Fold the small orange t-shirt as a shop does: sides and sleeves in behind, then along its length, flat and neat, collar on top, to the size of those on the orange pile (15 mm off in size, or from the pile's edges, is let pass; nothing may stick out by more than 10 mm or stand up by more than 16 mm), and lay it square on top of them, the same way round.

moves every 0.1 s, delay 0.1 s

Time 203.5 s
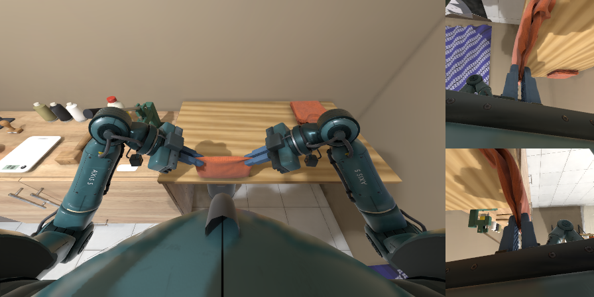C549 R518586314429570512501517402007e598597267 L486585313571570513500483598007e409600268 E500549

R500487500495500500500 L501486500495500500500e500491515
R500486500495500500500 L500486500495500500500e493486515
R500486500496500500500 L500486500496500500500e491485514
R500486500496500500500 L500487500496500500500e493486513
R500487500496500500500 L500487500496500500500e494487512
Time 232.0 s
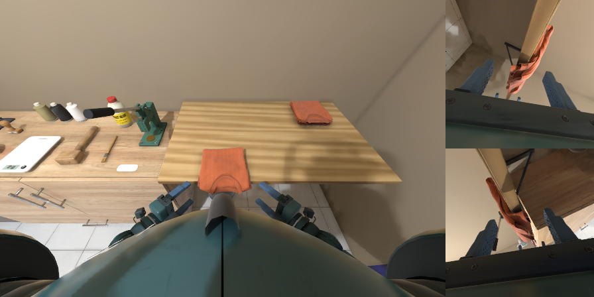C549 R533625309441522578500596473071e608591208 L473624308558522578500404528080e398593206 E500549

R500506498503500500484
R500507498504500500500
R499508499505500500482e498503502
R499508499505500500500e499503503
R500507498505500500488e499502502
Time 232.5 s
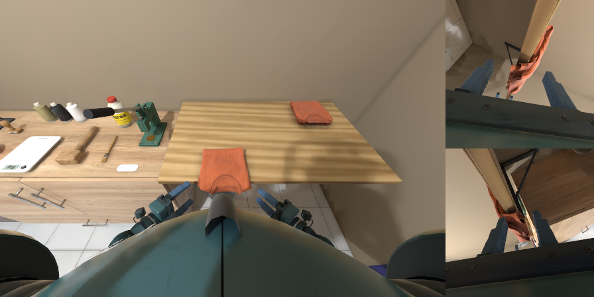C549 R533628309441516579500598480038e607592208 L473624308558522578500404528080e398593206 E500549

R499506497504500500500e499502502
R499505498504500500496e499502502
R496504499503500500500e497504502
R493503500503500500496e495505502
R488502500503500500500e493507503
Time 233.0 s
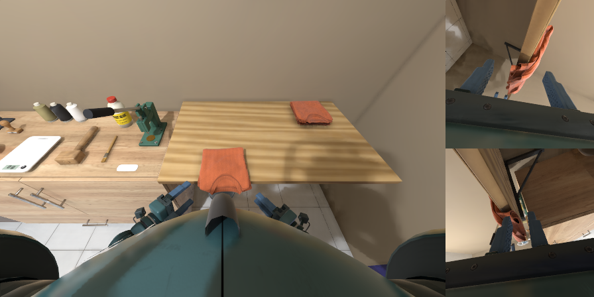C549 R532631308441510580500599487022e606593209 L473624308558522578500404528080e398593206 E500549

R485502499503500500497e492508503
R484502499503501500500e492508503
R485502499e492507504
R488501500501500500500
R492501500
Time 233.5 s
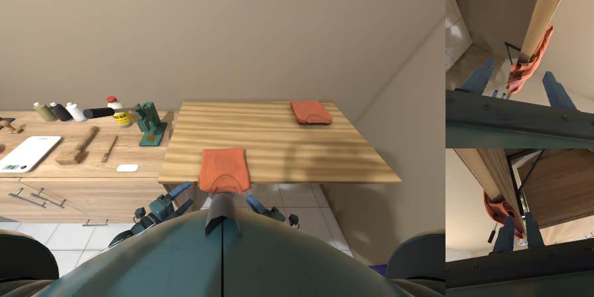C549 R524632307441506581500600492019e601597211 L473624308558522578500404528080e398593206 E500549

R496501499
hold
hold
R500500500501500500500
hold
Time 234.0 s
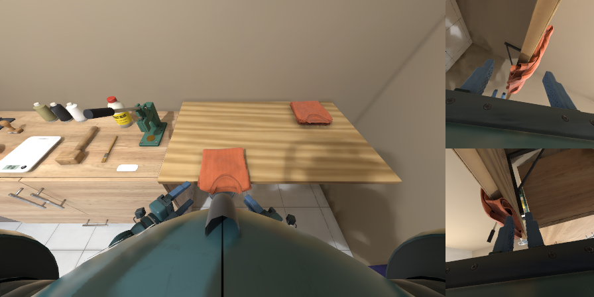C549 R522633307441506581500600493019e600599211 L473624308558522578500404528080e398593206 E500549

hold
R498499502
R496499503500500500503e500502505
R493500505e499504507
R492500506e496505506
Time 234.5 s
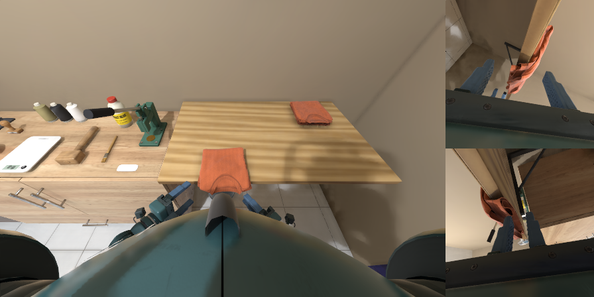C549 R521633308441505580500600494022e600599212 L473624308558522578500404528080e398593206 E500549

R492500506e495505505
R494500506e497504506
R496499506e499503505
R498497505e500502503
R499495505e500501501
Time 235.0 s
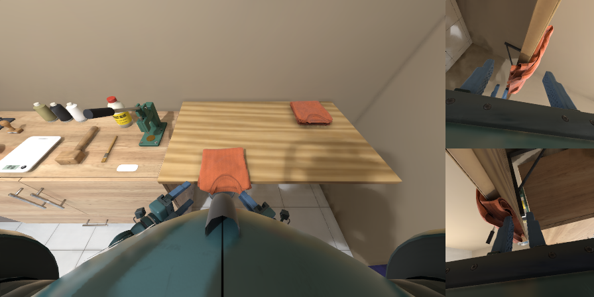C549 R518632311441505580500600493022e598601215 L473624308558522578500404528080e398593206 E500549

R500494505e499500500
R499494505e499500500
R499494504e499501500
R499495504e499501500
R500495503
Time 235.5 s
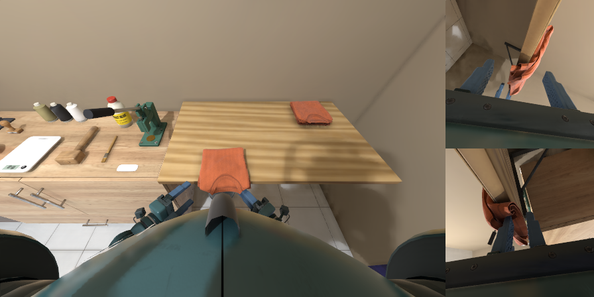C549 R517629314441505580500600494022e597602216 L473624308558522578500404528080e398593206 E500549

R500495502
R500496500
R500496498
R500497497
R500497497499500500500
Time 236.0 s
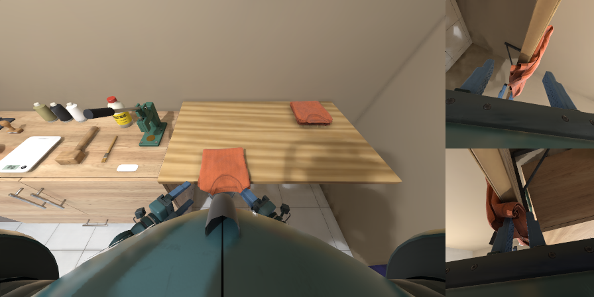C549 R517627314441505580500600493022e597602215 L473624308558522578500404528080e398593206 E500549

R500496498
R500496498499500500500
R500497498
R500498499499500500497
hold
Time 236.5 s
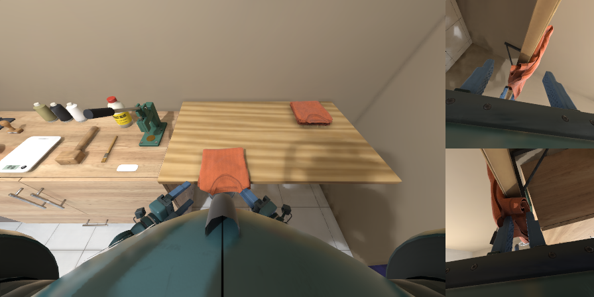C549 R517625313441507580500600492022e596601213 L473624308558522578500404528080e398593206 E500549

hold
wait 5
R501498500500500500497
R501497499
R501497499500500500497
R501497499
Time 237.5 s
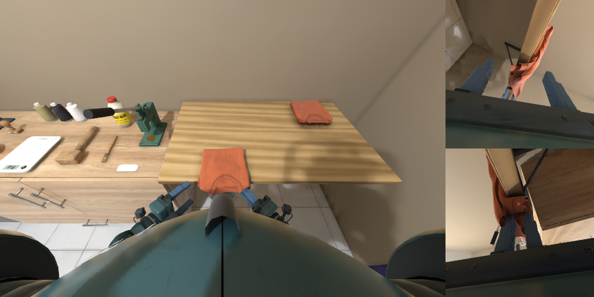C549 R517624312441507580500600491016e596601212 L473624308558522578500404528080e398593206 E500549

R501497499499500500497
hold
R500498500499500500497
hold
R500499500500500500504
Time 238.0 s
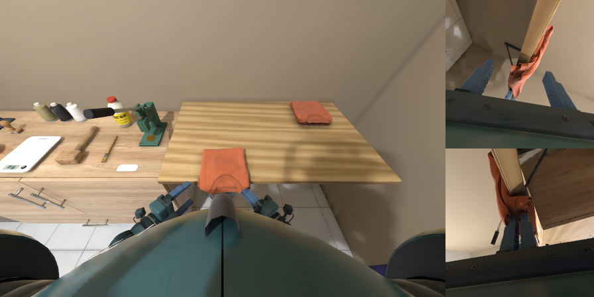C549 R518623312441508580500599490003e596601211 L473624308558522578500404528080e398593206 E500549

hold
R500499500500500500495
hold
hold
hold
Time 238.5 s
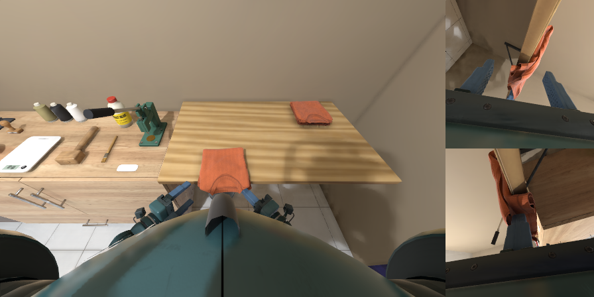C549 R518622312441508580500599490000e596601210 L473624308558522578500404528080e398593206 E500549

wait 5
R499500499500500500510
R498501497501500500514
R498502496
R499504497501500500518
R499505498501500500500
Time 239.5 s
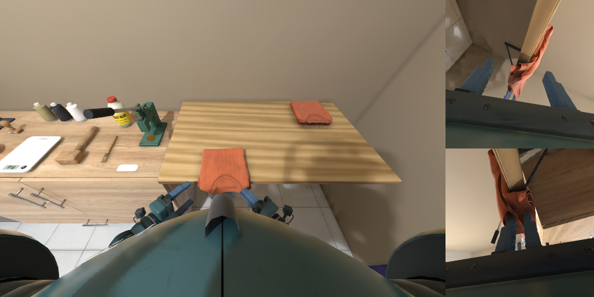C549 R517623311441507580500600491019e596601210 L473624308558522578500404528080e398593206 E500549

R500505499502500500508
R500505500
R500505501
R500503502
R500501503
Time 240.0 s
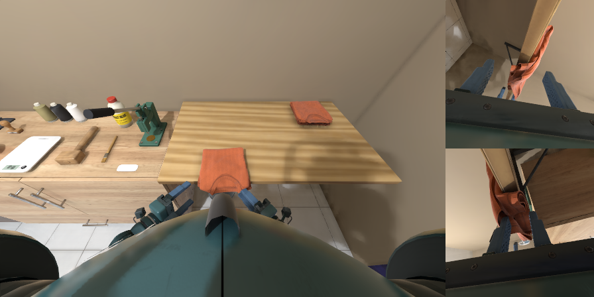C549 R517626311441506580500600493031e597601212 L473624308558522578500404528080e398593206 E500549

R500500505
R500500507
R501500508
R501500507
R500500505
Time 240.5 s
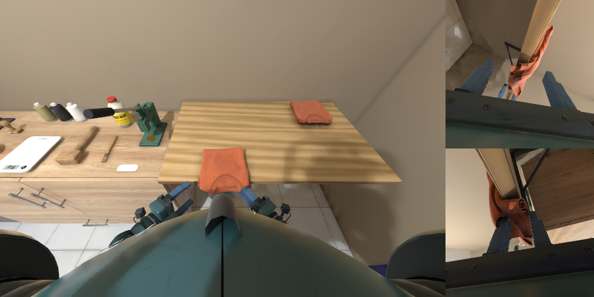C549 R517626314441506580500600493031e596602214 L473624308558522578500404528080e398593206 E500549

R500500504500500500497
R500499502
R500498500500500500497
R500496499
R500495499500500500497
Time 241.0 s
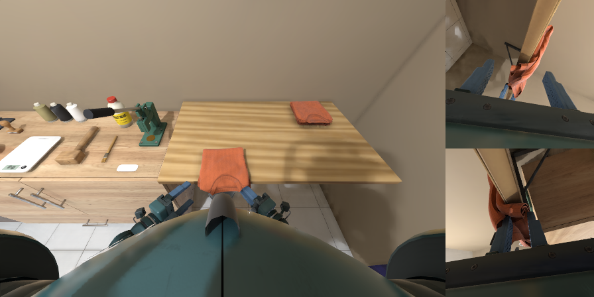C549 R517625315441506580500600493025e596602215 L473624308558522578500404528080e398593206 E500549

R500495499
R500496499499500500497
R500497499
R500497499
hold
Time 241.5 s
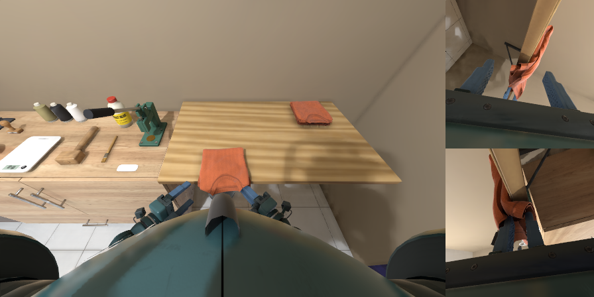C549 R517623315441507580500600492019e596602214 L473624308558522578500404528080e398593206 E500549

hold
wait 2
R500502499500500500504
R500503498500500500510
R501504498501500500500
R501505498501500500506
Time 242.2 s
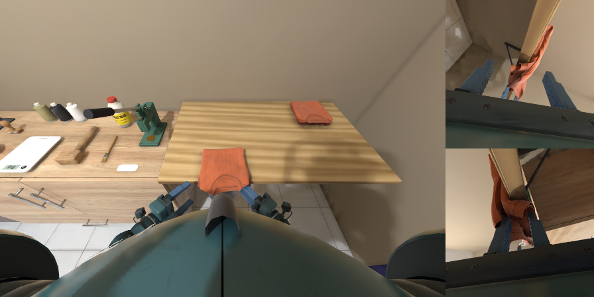C549 R517623314441506580500600492029e596602213 L473624308558522578500404528080e398593206 E500549

R502505499
R502504499500500500503
R502503499
R502503499
hold
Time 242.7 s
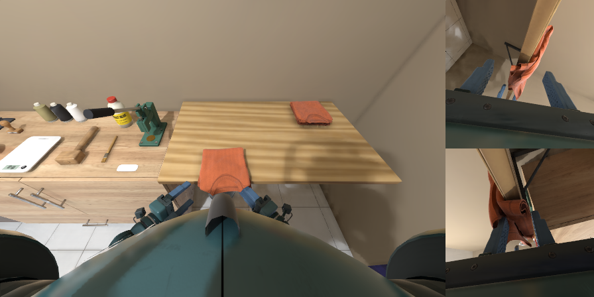C549 R518626313441506580500600493038e598601214 L473624308558522578500404528080e398593206 E500549

hold
hold
R500500502
R500500504
R499500504
R499499504500500500497
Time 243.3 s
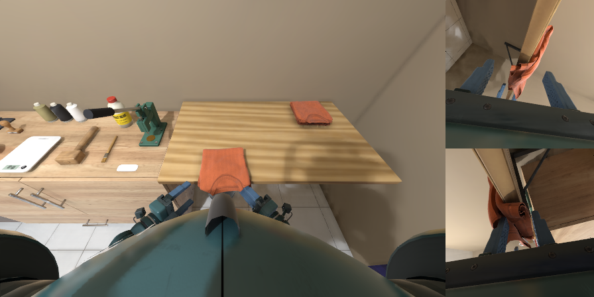C549 R518626314441506580500600493038e598601215 L473624308558522578500404528080e398593206 E500549

hold
R500498501500500500495
R500497500
R500496500500500500497
R500496499
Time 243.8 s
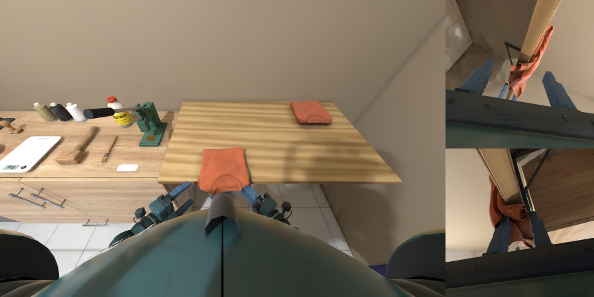C549 R518625315441506580500600493029e597602215 L473624308558522578500404528080e398593206 E500549

R500497499500500500497
R500498498
R499498498500500500497
R499498498
hold
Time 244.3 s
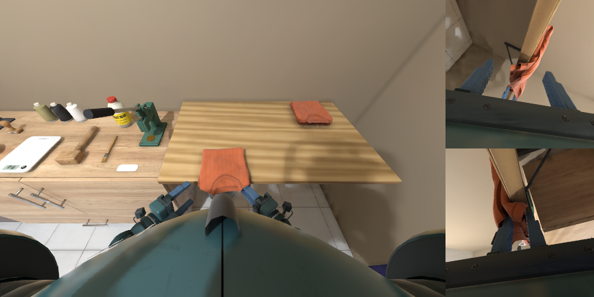C549 R518623314441506580500600493023e597602214 L473624308558522578500404528080e398593206 E500549

hold
R500500500
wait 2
R501501500500500500506
R501503499500500500514
R501505499
R502505500500500500512
R502505500
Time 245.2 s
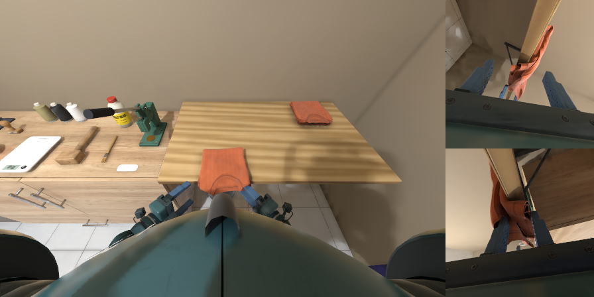C549 R518624314441506580500600493037e597601214 L473624308558522578500404528080e398593206 E500549

R503504500
R504502502
R504500505500500500504
R505500508
R506500509
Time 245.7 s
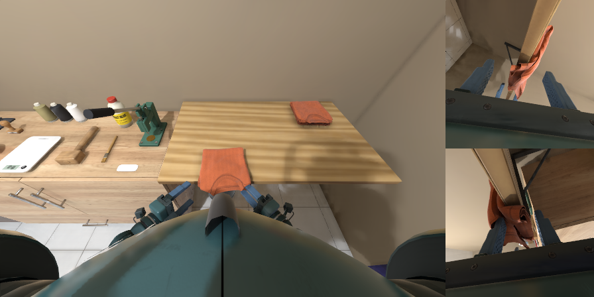C549 R520626315441506580500600493047e599601216 L473624308558522578500404528080e398593206 E500549

R505499507499500500500
R503499505
R502498503499500500500
R501498501499500500497
R500497499498500500500
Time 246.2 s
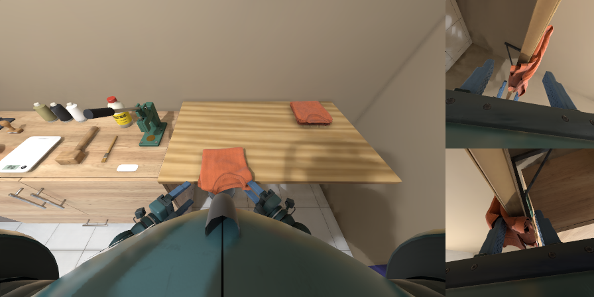C549 R522625318441507580500600491047e601601219 L473624308558522578500404528080e398593206 E500549

R500496498498500500495
R500496498
R500496498498500500497
R500496498
R500496498498501500497
